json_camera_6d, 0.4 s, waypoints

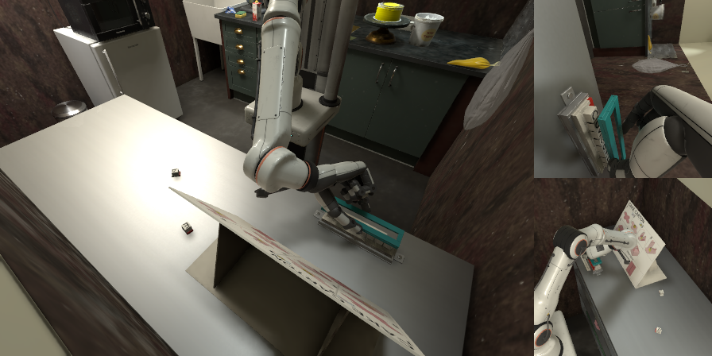R 231 94 615, 63 75 18, 56 -61 57, 30, tips 19 31 176, 22 100 178, 9 64 89, -15 61 79, -31 59 72. Base. Camera 585, 1 -69 -72
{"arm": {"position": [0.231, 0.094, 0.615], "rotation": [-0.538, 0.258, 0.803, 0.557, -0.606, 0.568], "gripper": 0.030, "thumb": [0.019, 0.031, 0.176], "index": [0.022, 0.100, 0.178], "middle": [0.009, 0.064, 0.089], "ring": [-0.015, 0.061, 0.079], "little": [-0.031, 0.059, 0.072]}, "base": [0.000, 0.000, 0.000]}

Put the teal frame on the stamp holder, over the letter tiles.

{"arm": {"position": [0.231, 0.104, 0.627], "rotation": [-0.534, 0.259, 0.805, 0.559, -0.605, 0.566], "gripper": 0.015, "thumb": [0.020, 0.039, 0.175], "index": [0.023, 0.093, 0.176], "middle": [0.009, 0.065, 0.089], "ring": [-0.015, 0.062, 0.079], "little": [-0.031, 0.059, 0.072]}, "base": [0.000, 0.000, 0.000]}
